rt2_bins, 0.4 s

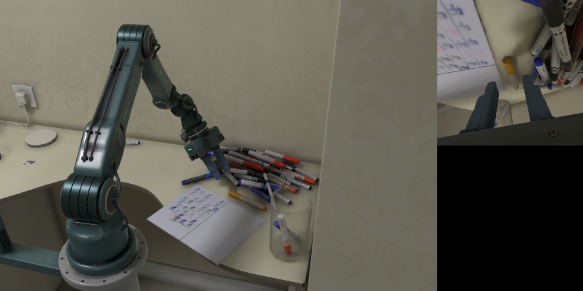R 445 -121 74, -20 -56 -81, 94 -34 0, 32. Camera -571 -440 880, 79 25 -56, 28 -96 -3

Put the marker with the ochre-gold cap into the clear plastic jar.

0 119 106 101 128 128 128 181
